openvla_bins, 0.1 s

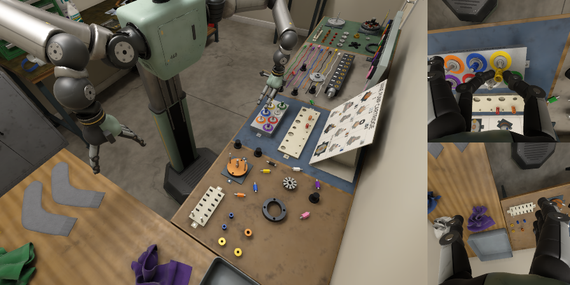R -290 33 662, 6 62 79, 68 -60 42, 126, tips 0 -75 145, 23 74 147, 0 74 147, -23 74 147. L 319 -247 1193, 1 64 76, 68 -56 46, 12, tips 0 16 145, 23 -93 137, 0 -14 146, -23 -94 136. Base. Camera 1789, -6 -62 -78

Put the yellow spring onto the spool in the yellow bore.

128 128 128 128 128 128 255 128 128 128 128 128 128 128 128 128 128 128 128 128 129 129 127 128 129 0 128 128 128 128 128 128 128 128 128 128 128 128 128 128 128
